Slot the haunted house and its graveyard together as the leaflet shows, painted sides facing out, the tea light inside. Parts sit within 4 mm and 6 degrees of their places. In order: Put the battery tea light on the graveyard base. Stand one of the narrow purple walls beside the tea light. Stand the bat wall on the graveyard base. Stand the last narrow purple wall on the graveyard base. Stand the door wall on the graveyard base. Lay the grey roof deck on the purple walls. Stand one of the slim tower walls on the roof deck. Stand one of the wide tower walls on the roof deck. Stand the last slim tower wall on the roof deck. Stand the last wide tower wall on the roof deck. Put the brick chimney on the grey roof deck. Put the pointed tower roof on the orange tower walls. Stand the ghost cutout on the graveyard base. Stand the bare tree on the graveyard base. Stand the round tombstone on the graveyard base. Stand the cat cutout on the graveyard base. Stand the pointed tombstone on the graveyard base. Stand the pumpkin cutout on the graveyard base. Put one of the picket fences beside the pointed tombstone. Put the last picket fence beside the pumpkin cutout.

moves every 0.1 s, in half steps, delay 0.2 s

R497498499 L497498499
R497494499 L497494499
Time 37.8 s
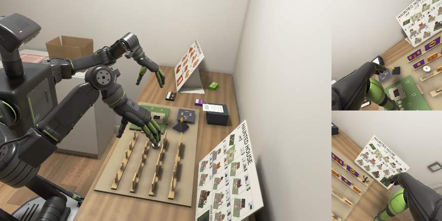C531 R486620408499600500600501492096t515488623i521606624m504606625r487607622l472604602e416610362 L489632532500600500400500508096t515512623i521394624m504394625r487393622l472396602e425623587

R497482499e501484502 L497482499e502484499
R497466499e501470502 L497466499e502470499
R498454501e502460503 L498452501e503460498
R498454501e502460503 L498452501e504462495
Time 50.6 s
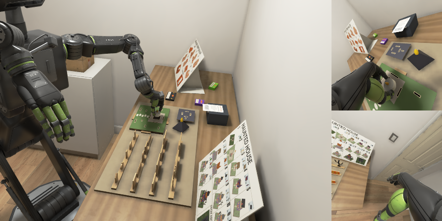C531 R436591379500600500583501444096t515488623i521606624m504606625r487607622l472604602e352581373 L500679547500600500438500421018t515476624i515429626m506456567r490458559l478459554e455602593

L498522508
hold
L497502499
hold
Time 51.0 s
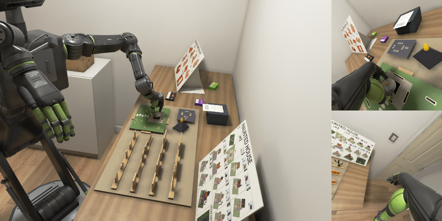C531 R436592378499600500583501444096t515488623i521606624m504606625r487607622l472604602e352581373 L500685551500600500437500422018t515476624i515429626m506456567r490458559l478459554e454603594

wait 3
L499496498
L498496497
hold
hold
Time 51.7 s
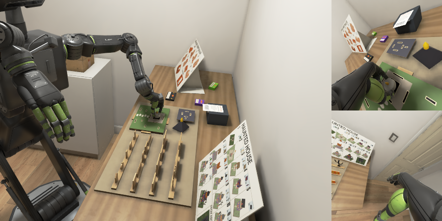C531 R436592378500600500583501444096t515488623i521606624m504606625r487607622l472604602e352581373 L500685551500600500437500422018t515476624i515429626m506456567r490458559l478459554e454603594

hold
L496500500
L496502500
L497504499
L498504501
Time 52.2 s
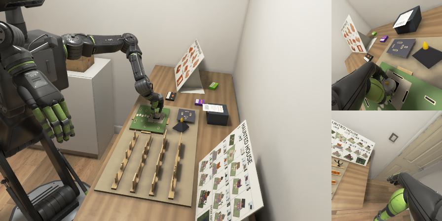C531 R436592378500600500583501444096t515488623i521606624m504606625r487607622l472604602e352581373 L499686551500600500437500422018t515476624i515429626m506456567r490458559l478459554e454603593

L498502501
L498502501
L497504499
L497504499
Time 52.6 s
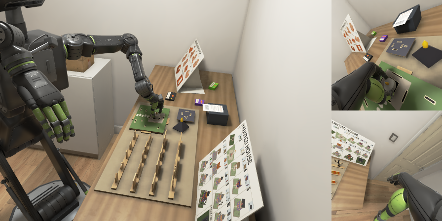C531 R436592378500600500583501444096t515488623i521606624m504606625r487607622l472604602e352581373 L499687551500600500437500422018t515476624i515429626m506456567r490458559l478459554e455604593

L498502501
hold
hold
hold
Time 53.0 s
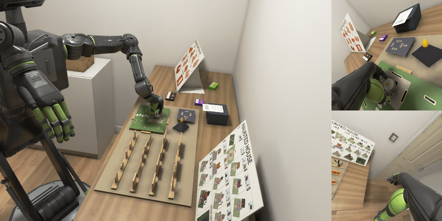C531 R436592378500600500583501444096t515488623i521606624m504606625r487607622l472604602e352581373 L499688551500600500437500422018t515476624i515429626m506456567r490458559l478459554e455604593

L497500499
L497504499
L497504499
L497502499
L497502499
hold
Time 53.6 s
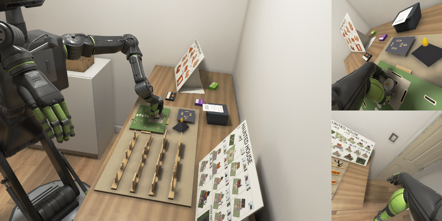C531 R436592378500600500583501444096t515488623i521606624m504606625r487607622l472604602e352581373 L499689551500600500437500422018t515476624i515429625m506456567r490458559l478459554e455604593

hold
Lt500496499i501505499
Lt500498500i500501500
Lt500501500i500499500
Lt500503500i500496500
Lt500505500i500494500
Lt500510500i500490500m500500503r500500502l500500502
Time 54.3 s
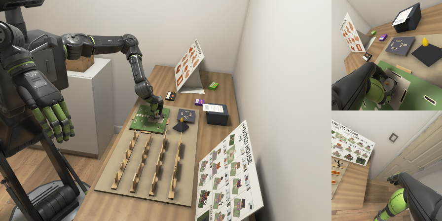C531 R436592378500600501583501444096t515488623i521606624m504606625r487607622l472604602e352581373 L499689551500600500437500422020t515478625i515429625m506456567r490458559l478459554e455604592

Lt500510500i500490500m500501505r500501505l500500503
Lt500509500i500490500m500500506l501502505
Lr500501504l501502503
Lt500500499m500500503l501501503
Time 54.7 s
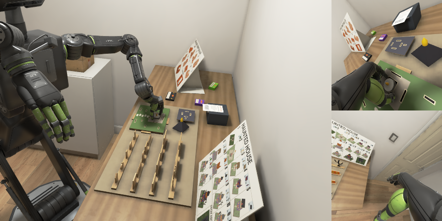C531 R436592378500600501583501444096t515488623i521606624m504606625r487607622l472604602e352581373 L499689551500600500437500422034t515487624i515420625m506457571r490459563l478459557e455604592

L498498501t500498500r500500502
L498488501t500496500i500501500l500500501
L498476501t500493500i500506500m500500498r500500498l500500498
L498464501i500508500m500500497
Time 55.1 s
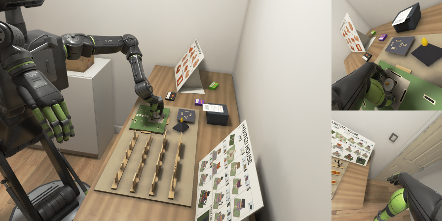C531 R436592378500600500583501444096t515488623i521606624m504606625r487607622l472604602e352581373 L499688551500600500437500422035t515487624i515417625m506457574r490460566l479461559e455604593

L498462501t500501500i500501500m500500501r499500500l500500501
L497474499t500503500i500498500m500500502r500500502l500500502
L497488499r500500502
hold
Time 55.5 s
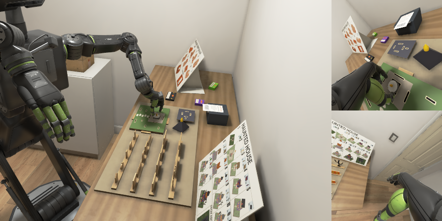C531 R436591378500600500583501444096t515488623i521606624m504606625r487607622l472604602e352581373 L499682551500600500437500422030t515484624i515422625m506457574r490460565l479461559e453602595

hold
L498480497500508500500t500494500i500506500
L499462491500516500500t500487500i500512500
L501448478500524500500i500512500
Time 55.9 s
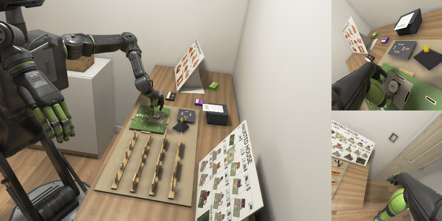C531 R436592378499600500583501444096t515488623i521606624m504606625r487607622l472604602e352581373 L499680551500600500435500424030t515485624i515422625m506457574r490460566l479461560e453602595

L505442462500530500500t500489500i500511500
L510446443499534498500t500497499i501504499e513488490
L512460430499536498500t501485496i502516495m500500498r500500498l500500498
L514472422500536500500t500498499i500504499m499500500r499500500l500501500
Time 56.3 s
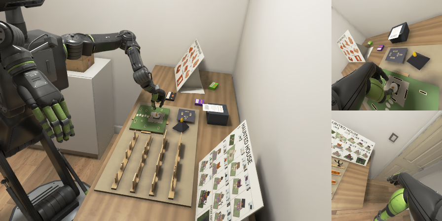C531 R436591379500600500583501444096t515488623i521606624m504606625r487607622l472604602e352581373 L501669543500600500421500439010t515471624i515435625m506457574r490460566l479461560e452599596

L514482417500538500500t501485496i502515496m500500498r500500498l500500498
L514488415500538500500t499505502i499494503m500500501r500500501l500500501
L514494417500536500500t501492498i501506498m500500499r500500499l501500499
L514498417499536498500t499508503i498492503m500500501r500500501l501500501
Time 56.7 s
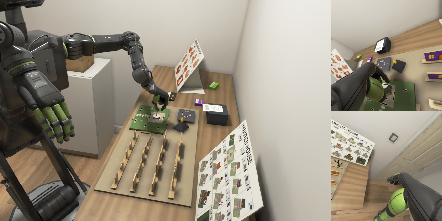C531 R436592378499600500583501444096t515488623i521606624m504606625r487607622l472604602e352581373 L504665525500600500407500464000t516461621i517447622m506457573r490460565l478461558e459600588

L514500417499536498500i499494502m500500501r500500501
L514504417499536498500l500500501
L514508417500536500500e527502451
L512518426498534501500
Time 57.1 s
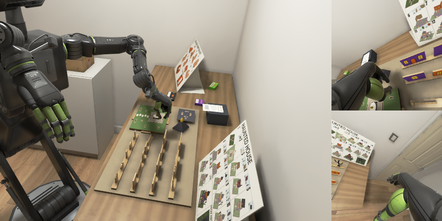C531 R436592378500600500583501444096t515488623i521606624m504606625r487607622l472604602e352581373 L508666507500600501400500490005t515468624i515438625m506457574r490460566l479461559e465601578

L511524436497532499500
L504534460499524498500
L500538484499514498500
L498534497
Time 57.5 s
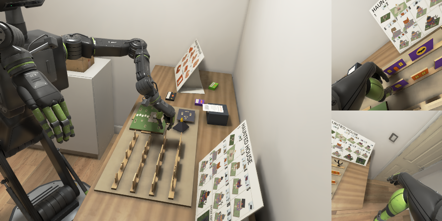C531 R436592378500600501583501444096t515488623i521606624m504606625r487607622l472604602e352581373 L510671493500600501401500513006t515469624i515438626m506456574r490460566l479461560e469603570

L498526501
L498512501
L498504501500500500500
L498498501
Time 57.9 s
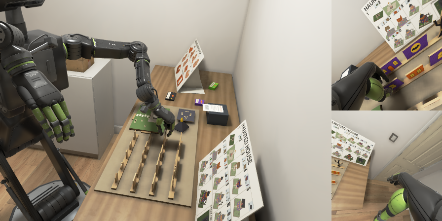C531 R436592378500600500583501444096t515488623i521606624m504606625r487607622l472604602e352581373 L510677493500600500401500516006t515469624i515438626m506457574r490460566l479461560e469606569

hold
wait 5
Lt500494500i500506500
hold
Lt500494500i501506500
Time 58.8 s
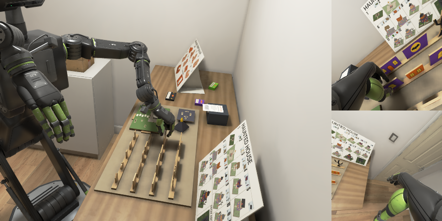C531 R436592378500600501583501444096t515488623i521606624m504606625r487607622l472604602e352581373 L511677493500600500401500516005t515468624i515438626m506457574r490460566l479461560e469606569

Lt500495500i501507500
Lt500495500i501506500
Lt500495500
Lt501497499i501505498m500500499
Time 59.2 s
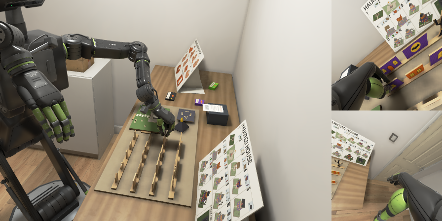C531 R436592378500600500583501444096t515488623i521606624m504606625r487607622l472604602e352581373 L511677493500600500401500516000t515462625i516446626m506457574r490460566l479461560e469606569

Lt501495498i501506498m500500497r500499498l500500498
L498488501r500500497
L498472501m500500497l501500497
L498456504500506500500t500496498m500500497r500500497
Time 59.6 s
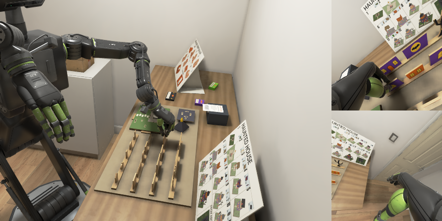C531 R436592378500600501583501444096t515488623i521606624m504606625r487607622l472604602e352581373 L511677493500600500401500516000t515461625i517446626m506456572r490459564l478461558e469606569

L497448511500516500500
L495446524499526498500m500500498l500499498e483470542
L492452542499534498500
L492460556499538498500
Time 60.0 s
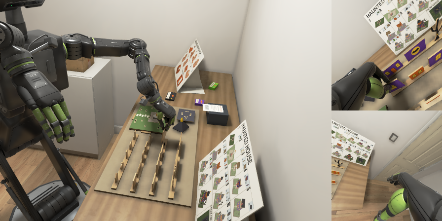C531 R436592378500600501583501444096t515488623i521606624m504606625r487607622l472604602e352581373 L510667495501600500404501526000t515462624i517447626m506456569r490460562l479461556e467601575

L489468564499538498500
L490476569500538500500
L490484569500538500500
L489488572498538501500
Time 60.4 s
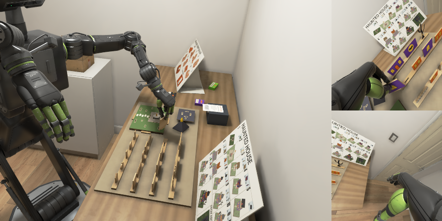C531 R436591378500600500583501444096t515488623i521606624m504606625r487607622l472604602e352581373 L508660509502600500415502552000t515462624i517447626m506456569r490460561l479460555e457597591

L489492572497538499500
L489494572499538498500
L489496572499538498500
L489498572500538500500
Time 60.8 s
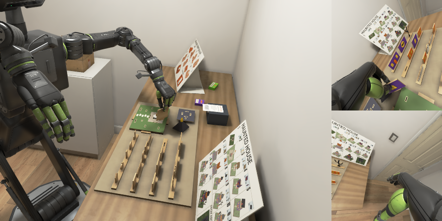C531 R436592378500600500583501444096t515488623i521606624m504606625r487607622l472604602e352581373 L507659524502600498433503574000t515462624i517447626m506456569r490460561l479460555e445596603

L489500572500538500500
L488502570499538498500
L488504570499538498500
L488506570500538500500
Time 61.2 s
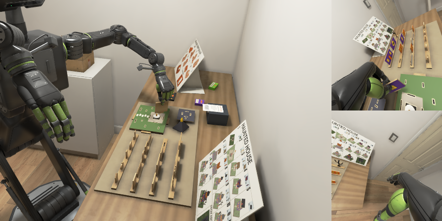C531 R436592378500600500583501444096t515488623i521606624m504606625r487607622l472604602e352582373 L505659540502600497456504590000t515462624i517447626m506456569r490460561l479460555e437596608

L487510568500538500500
L488516565497538499500t502495499r500499499
L488524563497538499500
L491534554500536500500
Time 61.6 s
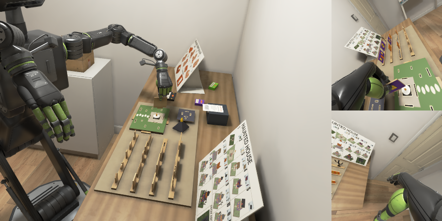C531 R436592378500600500583501444096t515488623i521606624m504606625r487607622l472604602e352582373 L502663556501600495486506599000t515462624i517447626m506456569r490459561l479460555e435596610

L494540536502532499500
L495538519500524500500
L495530508500514500500
L497518502
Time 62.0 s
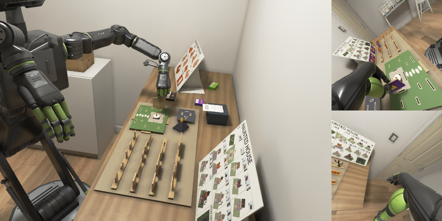C531 R436592378500600500583501444096t515488623i521606624m504606625r487607622l472604602e352582373 L502671563499600494507506600000t515462624i517447626m506456569r490459561l479460555e439597607

L497508499
L497500499502500499500
hold
hold
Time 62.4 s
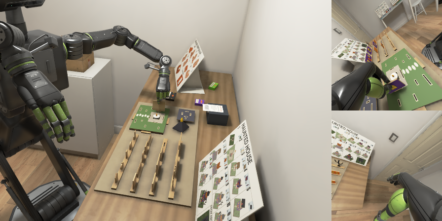C531 R436592378500600500583501444096t515488623i521606624m504606625r487607622l472604602e352582373 L502674563500600495508505600000t515462624i517447626m506456569r490459561l479460555e441597606

L497498499496500500500
L496502498493502500500
L496504498496502500500
L497502499
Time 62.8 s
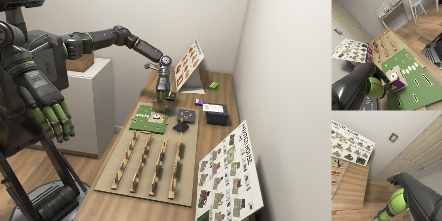C531 R436592378500600500583501444096t515488623i521606624m504606625r487607622l472604602e352582373 L501674563500600492509508599000t515462624i517447626m506456569r490459561l479460555e441597606

L497502499
L497502499
L497504499
L497504499
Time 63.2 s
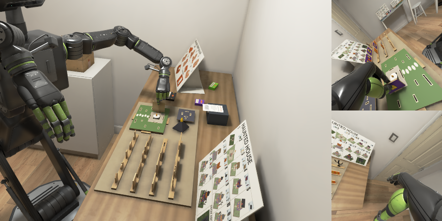C531 R436592378500600500583501444096t515488623i521606624m504606625r487607622l472604602e352582373 L501675563499600491509509599000t515462624i517447626m506456569r490459561l479460555e442597605

L497502499
hold
hold
hold
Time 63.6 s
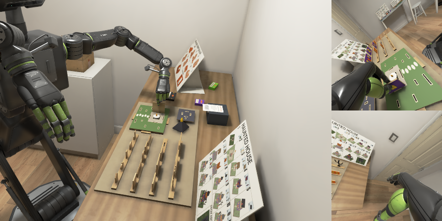C531 R436592378500600500583501444096t515488623i521606624m504606625r487607622l472604602e352582373 L501676563499600492509508599000t515462624i517447626m506456569r490459561l479460555e442597605

hold
hold
L496496498
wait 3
L497500499
L496504500
L496504500
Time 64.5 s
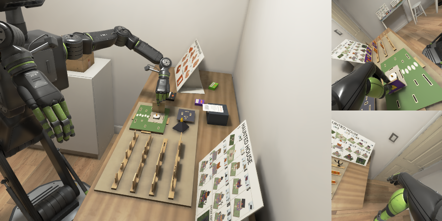C531 R436592378500600500583501444096t515488623i521606624m504606625r487607622l472604602e352582373 L501676563499600492509509599000t515462624i517447626m506456569r490459561l479460555e442597605

L497502499
hold
hold
hold
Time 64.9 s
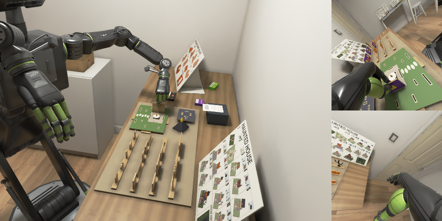C531 R436592378500600500583501444096t515488623i521606624m504606625r487607622l472604602e352582373 L501677563499600491509509599000t515462624i517447626m506456569r490459561l479460555e442597605

Lt500498499i500502499
Lt501500500i500501500
Lt500502500i500498500
Lt500504500i500496500
Lt500509500i499488500m500500501r500500501l500500501
Lt500509500i498484500m500500503r500501503l500501502
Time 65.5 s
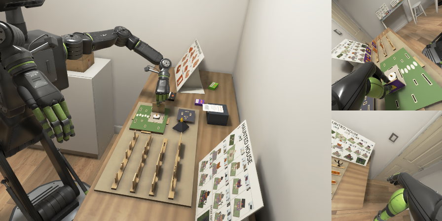C531 R436592378500600500583501444096t515488623i521606624m504606625r487607622l472604602e352582373 L501677563499600492509508599000t515464624i517446626m506456569r490459561l479460555e442597605

Lt500504500i499490499m500500504r500502503l500501504
Li500499498m500501503r500501503
Lt500498500i500504499m500500502
Lm500500502r500500502
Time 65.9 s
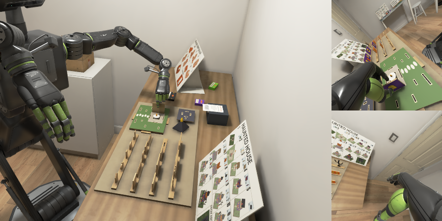C531 R436592378500600500583501444096t515488623i521606624m504606625r487607622l472604602e352582373 L501677563499600492509508599010t515471624i515434626m506457572r490460564l479461558e442597605

Lr500500502l500500501
hold
hold
L497480499
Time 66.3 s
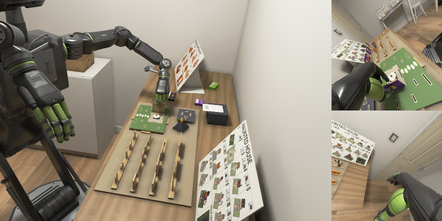C531 R436592378500600500583501444096t515488623i521606624m504606625r487607622l472604602e352582373 L501677563499600492509508599007t515469624i515437625m506457574r490460566l478461559e442597605

L498460497500498500500
L501446486500490500500
L505442469501482502500
L511448440501472502500
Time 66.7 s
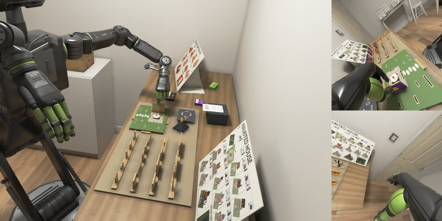C531 R436592378499600500583501444096t515488623i521606624m504606625r487607622l472604602e352582373 L501671562499600491506509599007t515469624i515437625m506457574r490460566l478461560e440597607

L514458415501466502500
L517468399502462503500
L518478396502462503500
L518484396499462503500
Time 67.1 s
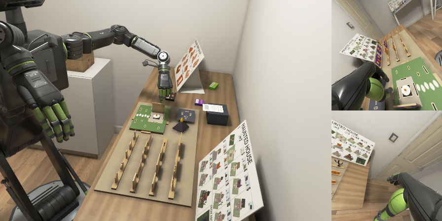C531 R436591378500600500583501444096t515488623i521606624m504606625r487607622l472604602e352582373 L505662545499600493482507598007t515469624i515437625m506457574r490460566l478461560e440596606

L518488396499464503500
L518490396499464503500
Re500502500 L518492396499462503500e551494453
L518494396499462503500
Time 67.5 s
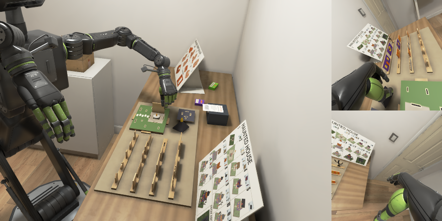C531 R436592378499600500583501444096t515488623i521606624m504606625r487607622l472604602e352581373 L509659523499600493456505590007t515469624i515437625m506457574r490460566l478461560e448597600

L518494396501462502500
L516500398501462502500
L518498396499460503500
L518502396499460503500
